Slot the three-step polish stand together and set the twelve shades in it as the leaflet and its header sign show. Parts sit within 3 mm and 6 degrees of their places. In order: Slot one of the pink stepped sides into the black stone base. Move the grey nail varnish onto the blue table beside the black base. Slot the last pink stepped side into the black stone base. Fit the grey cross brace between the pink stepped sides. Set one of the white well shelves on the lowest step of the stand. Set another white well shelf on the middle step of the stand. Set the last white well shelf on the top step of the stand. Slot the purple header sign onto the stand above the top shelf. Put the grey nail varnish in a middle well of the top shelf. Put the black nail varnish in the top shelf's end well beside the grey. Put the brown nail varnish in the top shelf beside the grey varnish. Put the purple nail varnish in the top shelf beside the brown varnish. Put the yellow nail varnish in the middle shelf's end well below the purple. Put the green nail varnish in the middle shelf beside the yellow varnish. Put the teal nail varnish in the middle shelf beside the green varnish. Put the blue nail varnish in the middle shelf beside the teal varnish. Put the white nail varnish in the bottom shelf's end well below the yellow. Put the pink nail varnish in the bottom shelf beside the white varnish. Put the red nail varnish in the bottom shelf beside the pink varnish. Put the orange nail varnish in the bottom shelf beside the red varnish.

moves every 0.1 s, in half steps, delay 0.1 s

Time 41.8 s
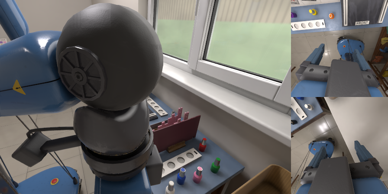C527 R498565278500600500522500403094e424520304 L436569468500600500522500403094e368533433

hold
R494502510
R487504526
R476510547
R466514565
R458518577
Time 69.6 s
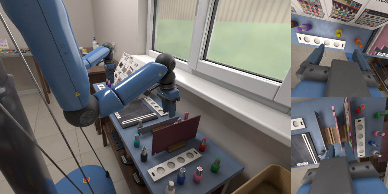C527 R534591388518598506547497412034e463557340 L443603509500600500547500412094e407557439

R549498526501500504500
R558502530501500506500
R549506526501500506500
R533508517
R516504507
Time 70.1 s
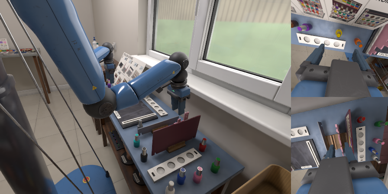C527 R547592394513599507547500412034e475554348 L443603509500600500547500412094e407557439

hold
hold
R498500500
R500504500
R500520500
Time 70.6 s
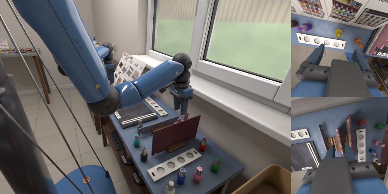C527 R548592395514599507547500412034e475554348 L443602509500600500547500412094e407557439

R498540500500500498500
R498554500
R500560498
R500554498
R500542500500500500466
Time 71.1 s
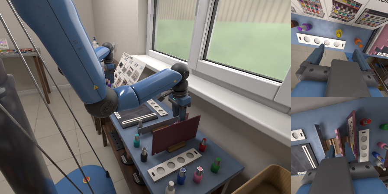C527 R548605395514599507547499412034e473554347 L443602509500600500547500412094e407557439

R500524500
hold
hold
hold
hold
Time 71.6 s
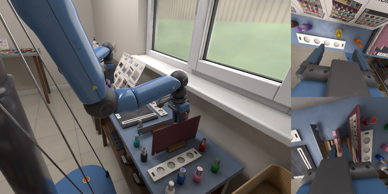C527 R548610395514599507547499412007e473555347 L443602509500600500547500412094e407557439

hold
hold
hold
R500472500
R499444502
R492428508502500500500
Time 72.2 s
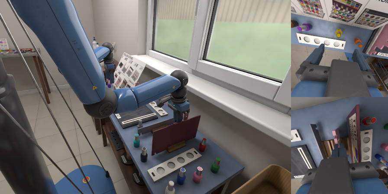C527 R548606395514599507547499412006e473554347 L443602509500600500547500412094e407557439

R481426517
R463434535501502498500
R446446552
R436464560
R433478565
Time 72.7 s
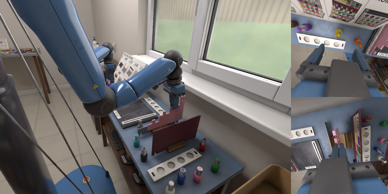C527 R539589404516598508546500411006e471554350 L443602509500600500547500412094e407557439

R431490567
R430500568
R431514565500498502500
R434528562
R443540554
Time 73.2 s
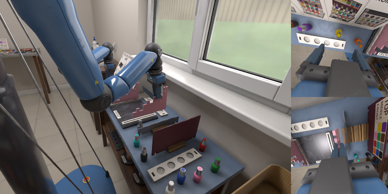C527 R520589422516598508547500412006e466554355 L443602509500600500547500412094e407557439

R453548544
R468544530
R481532517
R491514506
R498504500
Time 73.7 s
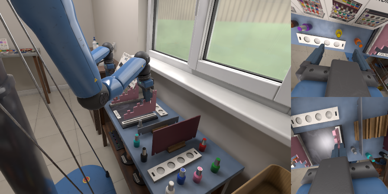C527 R510600431515598508547500412006e464554356 L443603509500600500547500412094e407557439

hold
hold
hold
hold
R500510502497500505500
R502522501494500510500
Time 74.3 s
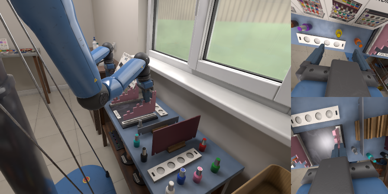C527 R510601431514599507547500412006e465554357 L443602509500600500547500412094e407557439

R502524501
R502518500499500502500
R502510500
R500506502
R498508500503500497500
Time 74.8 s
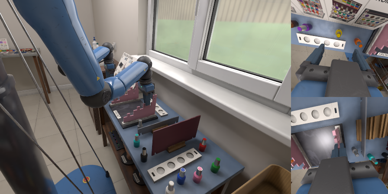C527 R511606432511599505547500412006e466553359 L443602509500600500547500412094e407557439

R495512497504500493500
R495510497
R498508499
R498504500
hold
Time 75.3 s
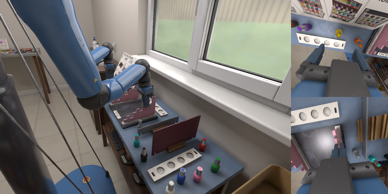C527 R510608431514599507547500412006e464554357 L443602509500600500547500412094e407557439

hold
R500500500502500500522
hold
R500500500500500500500
hold
hold
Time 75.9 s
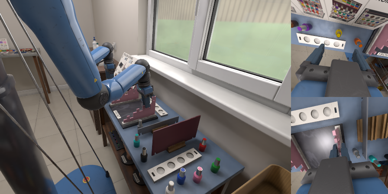C527 R510608431514599507547500412027e464554357 L443602509500600500547500412094e407557439

hold
R500488500
R500468500
R505444495501500498507
R513424485503500495500
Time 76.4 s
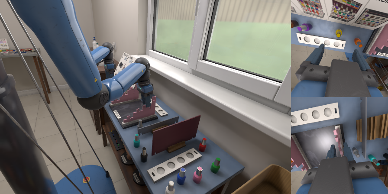C527 R510603431514599508547500412028e464554356 L443602509500600500547500412094e407557439

R525430467504500491500
R541458447507500486500
R552498434510500481500
R556536432512500479500 L500498500
R548564442510500481500
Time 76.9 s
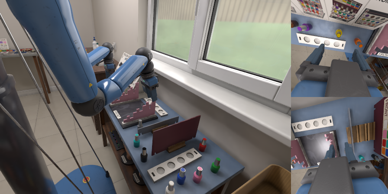C527 R520593419527595515547500412035e460557344 L443603509500600500547500412094e407557439

R535580457507500486500
R522578472504500491500
R511560485
R505536495501500498500
R501516498
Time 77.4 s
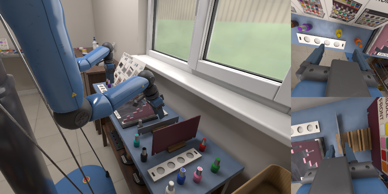C527 R527611410535592519547500412035e456558337 L443602509500600500547500412094e407557439

hold
hold
hold
hold
R500512500
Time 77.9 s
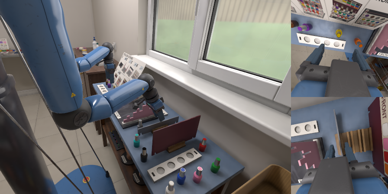C527 R528612410535591520547501412035e455558337 L443602509500600500547500412094e407557439

R502526500
R502536500
R500540500
R500536500500498500500
R500526500500498500465
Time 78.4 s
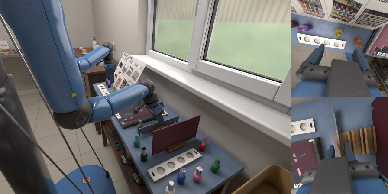C527 R528621410535592519547500412035e456558338 L443602509500600500547500412094e407557439

R500512500
R500504500
hold
hold
hold
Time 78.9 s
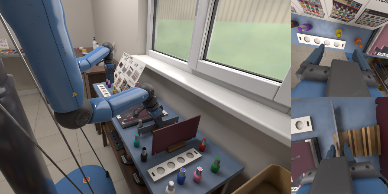C527 R528624410535592520548501412015e456558338 L443602509500600500547500412094e407557439

hold
hold
hold
hold
R500472500
R500444500
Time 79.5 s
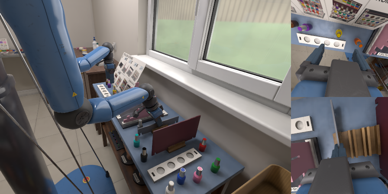C527 R528621410535592520548500412004e456558338 L443602509500600500547500412094e407557439

R501424504500498500500
R500414508500494500500
R499408521500486500500
R497408531500476500500
R493422539500470500500
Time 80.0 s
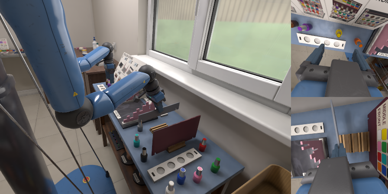C527 R527598414533591524557501418004e458558340 L443602509500600500547500412094e407557439

R489440542500466500500
R490454543500464498500
R490464543500464500500
R492472545500466500500
R494476546500466500500
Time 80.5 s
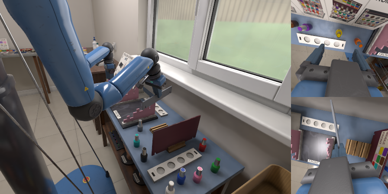C527 R525586426524592533581500441004e463556347 L443602509500600500547500412094e407557439

R495478548500464500500
R497480548500464500500
R496480546502464500500
R492480545502464500500
R490480543500466500500
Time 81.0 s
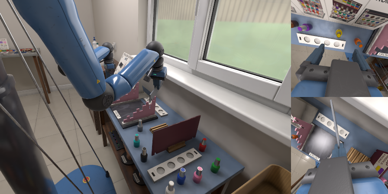C527 R523580439511591539596500472004e470553357 L443602509500600500547500412094e407557439

R487482542500466500500
R480484539500464500500
R473488535500464500500
R466490532500464500500
R464494529500466500500
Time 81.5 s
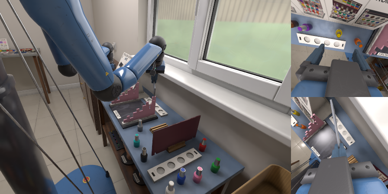C527 R517577450498591540600500506004e475549365 L443602509500600500547500412094e407557439

R459502526500466500500
R454510525502464500500
R454522523502464501500
R456538521500468500500
R463558517500474500500
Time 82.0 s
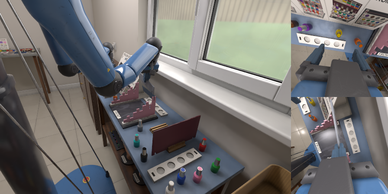C527 R506582457485591538593500538004e474548369 L443602509500600500547500412094e407557439

R472572513500480500500
R485562506500488500500
R494542501
R500520498
R500506498
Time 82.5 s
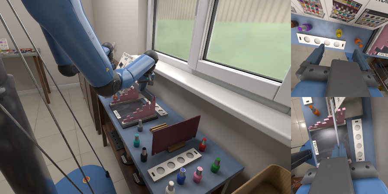C527 R502596458481591536588500547004e472548368 L443602509500600500547500412094e407557439

hold
hold
R500510500
R500520498
R500522498
R502518500
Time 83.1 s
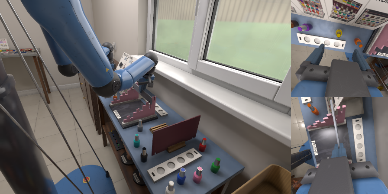C527 R501599458481591536588500547004e472548368 L443602509500600500547500412094e407557439

R500516500
R500516500
R500518500
R500516500
hold
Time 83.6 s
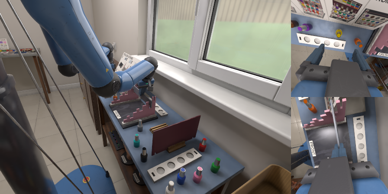C527 R502604458481591536588500547004e472548368 L443602509500600500547500412094e407557439

R500502498
hold
hold
R500508500
R500518500
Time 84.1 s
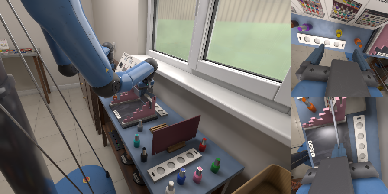C527 R502605458481591536588500547004e472548368 L443602509500600500547500412094e407557439

R500524500
R500522500500500500524
R500516500
hold
hold
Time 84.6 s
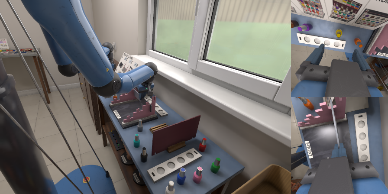C527 R502610458481591536588500547007e473548369 L443602509500600500547500412094e407557439

hold
hold
hold
hold
R500482498 L497502503500508500470
R499460496 L493506506500516500500
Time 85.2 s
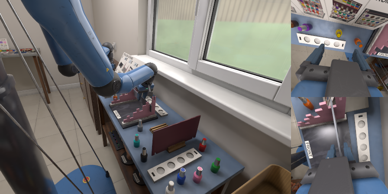C527 R502609458481591536588500547028e472548368 L443603509500600500544500410094e407557439

R503438487 L490510509500524500500
R510424471 L486512511500532500500
R517430449 L484512512500538500500
R521442430 L484514512500538500500
R526458416 L484514512502538500500
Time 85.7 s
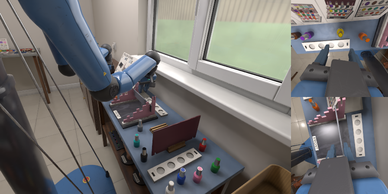C527 R505591448481591536588500547028e471551361 L439606513500600500516500401064e407557440

R528476407 L484512512502538500500
R527496405 L484514512500538500500
R527512405 L485514514500538500500
R528528407 L485514514500538500500
R527538412 L485514514500536500500
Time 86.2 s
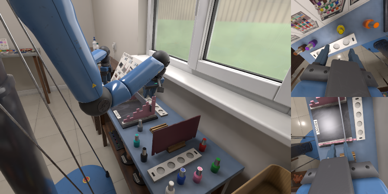C527 R512591422481591536588500547028e467556347 L435610516500600500479500402064e406557442

R525544420 L485514514500536500500
R523546429 L484514512500538502500
R516536447 L484514512502538501500
R509524467 L485514514502538500500
R505512485 L485514514500538500500
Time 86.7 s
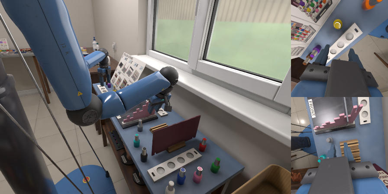C527 R517601406481591536588500547028e463557340 L430614520500600500446500416064e406557443

R501504496 L485516514500538500500
L485516514500538500500
L484514512500538500500
L484514512500536500500
L486514511500534500500
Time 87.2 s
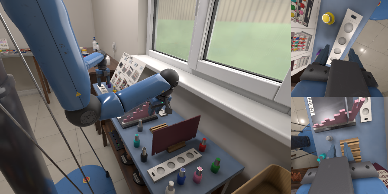C527 R517602405481591536588500547028e462557340 L426619523500600500420500440064e406556446

L490510509500526500500
L493506506500516500500
L497502503500508500500
hold
hold
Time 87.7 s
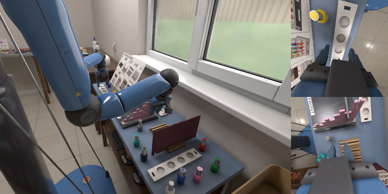C527 R517602405481591536588500547028e463557340 L425620525500600500412500453064e406556448

hold
hold
hold
L500500498
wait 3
L500512500
L500524500
L500536500
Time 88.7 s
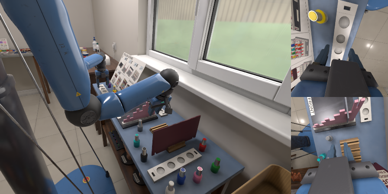C527 R517602405481591536588500547028e463557340 L425623525500600500412500452064e406556448

L500540498
L500534498
L500524500502500500460
L500514500502500500460
L500506500500500500460
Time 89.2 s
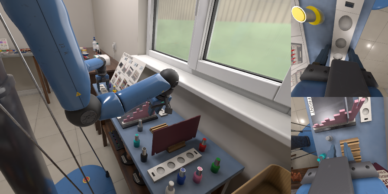C527 R517602405481591536588500547028e463557340 L425631524500600500412500452064e406556448

hold
L500500500500500500460
L500500500500500500490
L500500500500500500490
L500500500500500500490
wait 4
L500478498500502500500
L501454498
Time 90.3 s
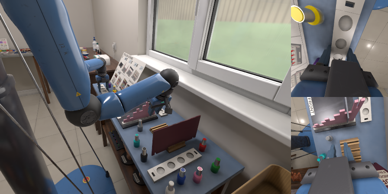C527 R517602405481591536588500547028e463557340 L425630524500600500412500453052e406556448

L506430488
L513414476
L525412457
L535424438
L542440426
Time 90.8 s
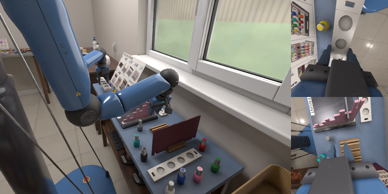C527 R517602405481591536588500547028e463557340 L430609515500600500412500453052e405557440

L547456419
L551468412
L552478408
L552486408
L554494407
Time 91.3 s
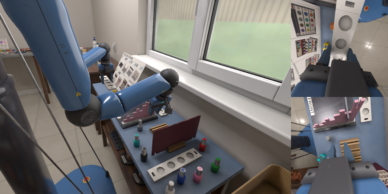C527 R517602405481591536588500547028e463557340 L443601492500600500412500453052e400558426

L554500407
L554504407
L554510407
L552514408
L552518408
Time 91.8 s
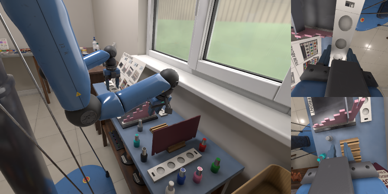C527 R517602405481591536588500547028e463557340 L458602467500600501412500453052e393558422

L553522410
L552524414
L547524419
L535520438
L523514460
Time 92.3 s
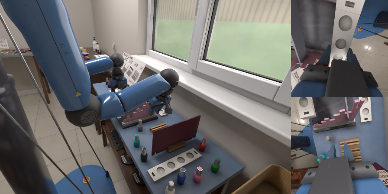C527 R518602405481591536588500547028e463557340 L470608445500600500412500453052e393558426

L513508478
hold
hold
hold
L500510500
L500520502
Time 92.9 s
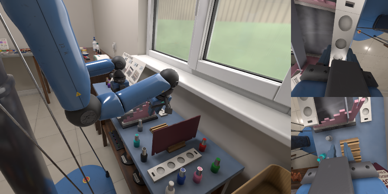C527 R517602405481591536588500547028e463557340 L472610442500600500412500453052e394558426

L500524502
L500522500
L500520500
L500520500
L500520500
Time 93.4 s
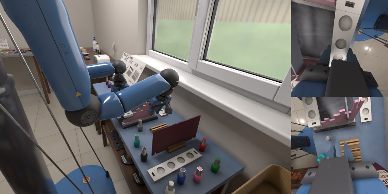C527 R517602405481591536588500547028e463557340 L472616443500600500412500453052e394558426

L500518498
L500512500
L500506500
hold
hold
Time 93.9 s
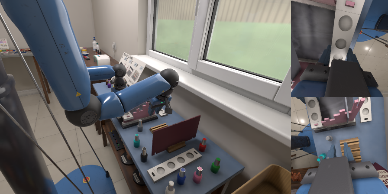C527 R517602405481591536588500547028e463557340 L472620443500600500412500453052e394558426

hold
L500502500500500500512
hold
hold
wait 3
L500488500
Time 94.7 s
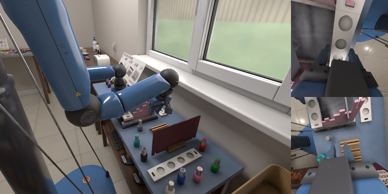C527 R518602405481591536588500547028e463557340 L472620443500600500412500453064e394558426

L500470500
L510448506
L528432516
L551430525496502499500
L569440533493502497500
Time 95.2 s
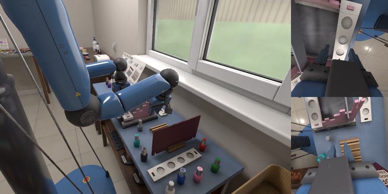C527 R517602405481591536588500547028e463557340 L476608445501600499412500453064e401558428

L581452541495500497500
L586462544495500497500
L589470545495502497500
L589476547495502497500
L589488545493500497500
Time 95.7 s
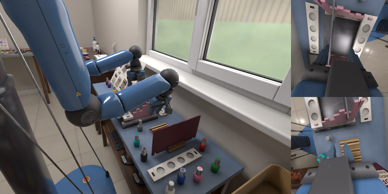C527 R518602405481591536588500547028e462557340 L499597456503600494411500455064e426554436

L589506545493500496500
L579532541495502495500
L565560532497502497500
L544578521497500497500
L526588513
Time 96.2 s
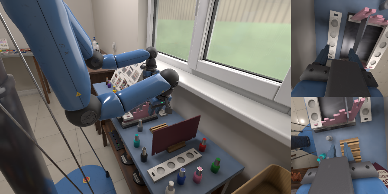C527 R518602405481591536588500547028e462557340 L520605467505599488410499456064e444546445

L516578509
L516552509
L512528507
L505512503
hold
